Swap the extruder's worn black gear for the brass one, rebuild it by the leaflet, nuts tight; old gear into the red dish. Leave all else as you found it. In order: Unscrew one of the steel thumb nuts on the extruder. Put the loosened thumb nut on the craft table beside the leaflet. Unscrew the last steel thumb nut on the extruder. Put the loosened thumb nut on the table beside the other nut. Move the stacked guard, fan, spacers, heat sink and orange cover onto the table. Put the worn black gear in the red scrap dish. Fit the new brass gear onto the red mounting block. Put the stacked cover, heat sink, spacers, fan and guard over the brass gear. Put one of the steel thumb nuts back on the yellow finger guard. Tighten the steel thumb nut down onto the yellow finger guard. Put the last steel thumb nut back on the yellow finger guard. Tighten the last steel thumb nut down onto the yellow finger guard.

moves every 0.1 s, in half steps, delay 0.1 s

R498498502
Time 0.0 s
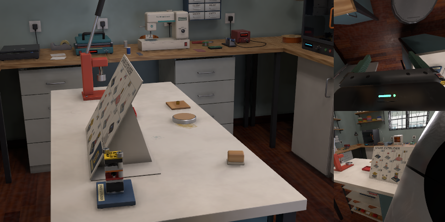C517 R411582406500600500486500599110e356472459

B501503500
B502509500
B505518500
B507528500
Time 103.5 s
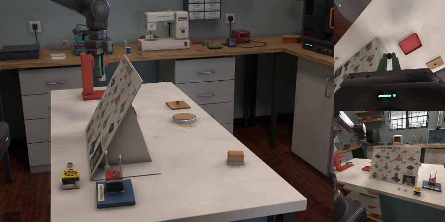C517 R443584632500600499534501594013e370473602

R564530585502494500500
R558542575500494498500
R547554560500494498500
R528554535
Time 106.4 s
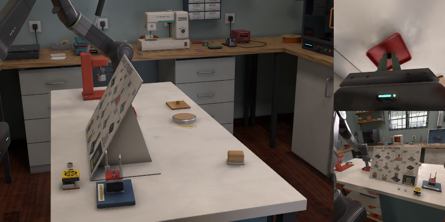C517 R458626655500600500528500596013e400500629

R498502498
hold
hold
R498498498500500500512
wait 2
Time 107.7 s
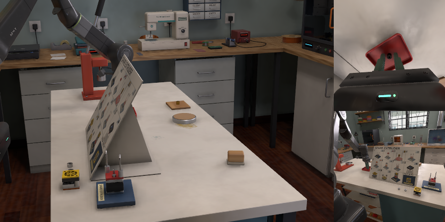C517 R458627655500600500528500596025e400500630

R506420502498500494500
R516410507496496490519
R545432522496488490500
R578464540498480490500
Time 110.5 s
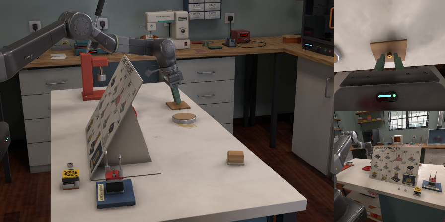C517 R512625686523597505478500598025e420540643

hold
R498496498500500500475
hold
hold
hold
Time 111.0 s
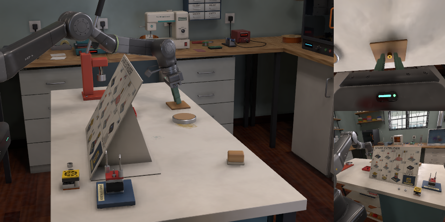C517 R512625685523597505478500598025e420540643

hold
R498498498
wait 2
R498474498
R498444498
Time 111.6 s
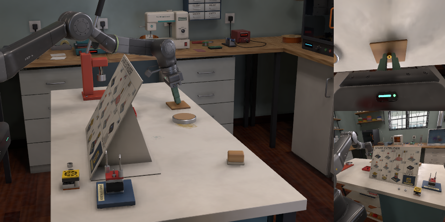C517 R512625685523597505478500598013e420540643

R498414498
R496398498
R482394491
R463402482500504500500
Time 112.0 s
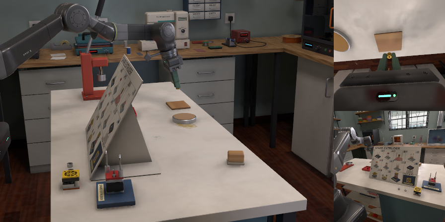C517 R512606685524597505478500598013e417533641

R435434471500508500500
R410468460500510500500
R398488455500510500500
R396494455500510502500
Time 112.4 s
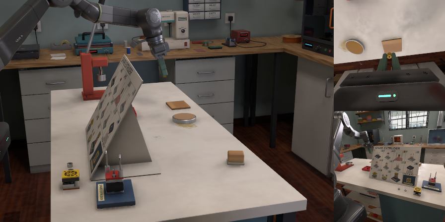C517 R496594679524597504484500599013e407511635

R396500453500510502500
R396500453500510502500
R394498453500512502500
R396498453500512500500
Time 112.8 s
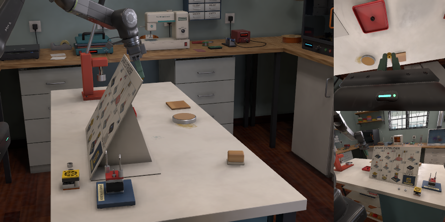C517 R474594669524597503491500600013e392493628

R398496451500510500500
R400496447498512502500
R405498439498512502500
R413498430500512502500
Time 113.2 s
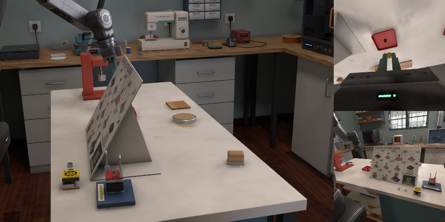C517 R451594658524597500501500600013e378481620

R426494416500514500500
R438494405500514500500
R457494396500512500500
R473494391500514502500
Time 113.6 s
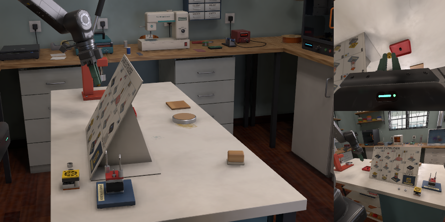C517 R436593639524597498510500599013e366473609

R487494389500514502500
R501494388498512500500
R509494388498510500500
R513494389498510500500
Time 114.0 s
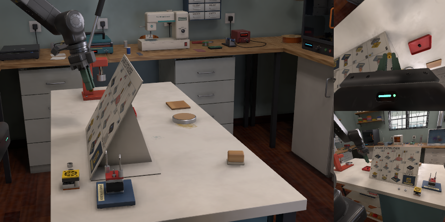C517 R435592615523597496520499598013e361469597

R513492387498512500500
R515492387498512500500
R515492389498510500500
R515492389498510498500
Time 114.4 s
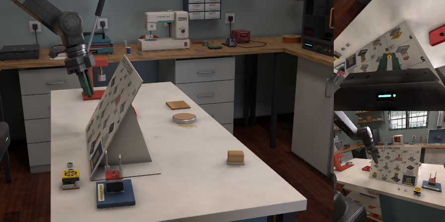C517 R437591590523597494528499596013e360468589

R515492387498512498500
R515494387498512500500
R517494389498512500500
R517494389498512500500
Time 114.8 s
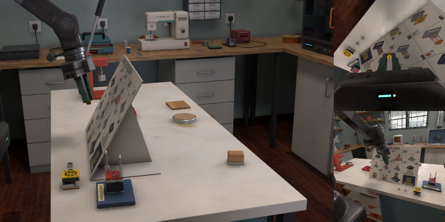C517 R440590566522597492536499593013e362468583

R519496387498510500500
R523498389498510500500
R529500389498512500500
R531502389498512500500
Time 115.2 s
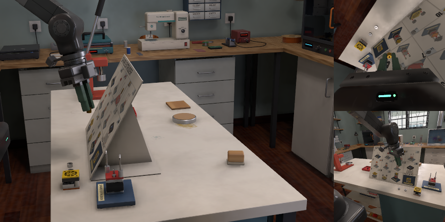C517 R445589541522597490543499590013e368470576

R535504392498510500500
R539506394498510500500
R543508396500512500500
R545510398500512500500
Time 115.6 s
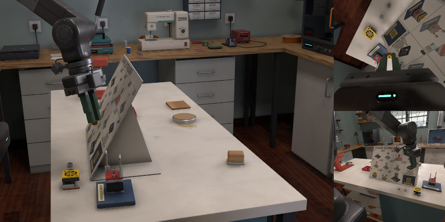C517 R452590518521597488551500586013e379475566

R545512400498510500500
R544512408498510500500
R535510430498508500500
R524506453498506498500
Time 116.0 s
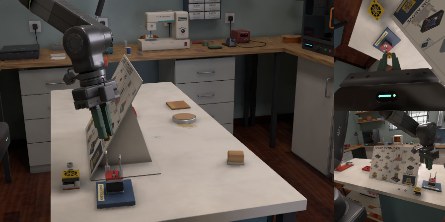C517 R462593497519597487558500582013e391483554

R513500475
R505500486
R502498496
R500498500
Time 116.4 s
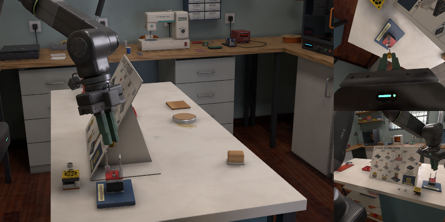C517 R465594491520597486559500581013e395487550

hold
R498498502
hold
hold
R498498504
R498498506
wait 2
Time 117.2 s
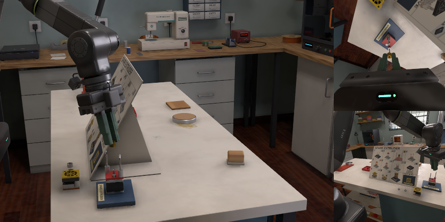C517 R466594492520597486559500581013e395487550

hold
R498514502
R498532502
R498546502
R498548502
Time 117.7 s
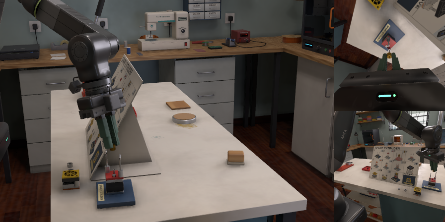C517 R466598492520597486559500581013e396488549

R498540502
R498530502
R498520502
R498516502
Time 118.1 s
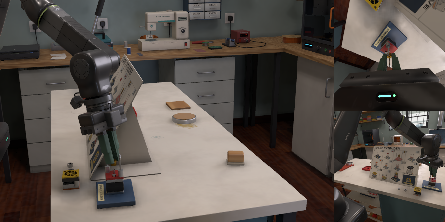C517 R466607492520597486559500581013e400492547

R498512502
R498506502
R498504502
hold
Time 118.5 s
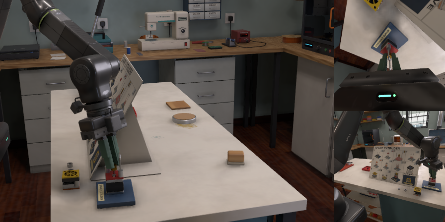C517 R465610492520597486559500581013e401493547

hold
hold
R498504502
R498510502
R498510502
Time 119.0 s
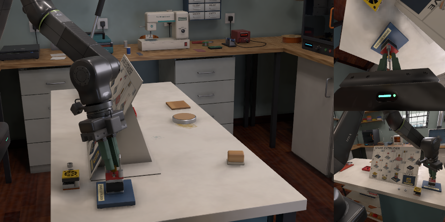C517 R465611492520597486559500581013e402493546

R498506502
hold
hold
R498500502500500500510
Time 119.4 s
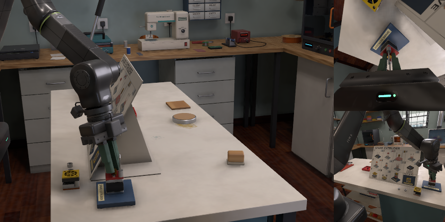C517 R465613492520597486559500581013e402494546

hold
hold
hold
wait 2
R498496502
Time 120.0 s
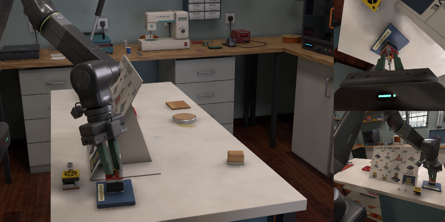C517 R466613492520597486559500581023e402494546

hold
hold
hold
R498474502
R498446502500498502539
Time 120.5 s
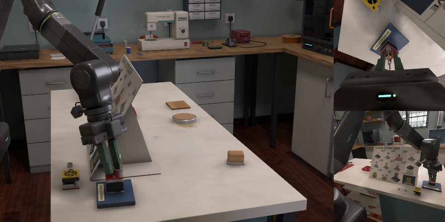C517 R465613492520597486559500581023e402494546

R490422506504494506500
R475418513508488510500
R443444529507468512500
R412480546507448514500
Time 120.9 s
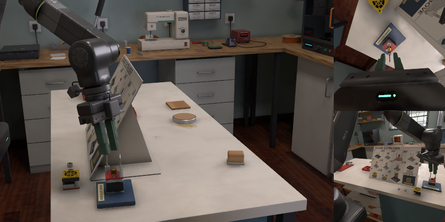C517 R463598493516598489555500583023e396488549

R397502553505440514500
R399516551503438514500
R418546540503442516500
R445572527501450516500
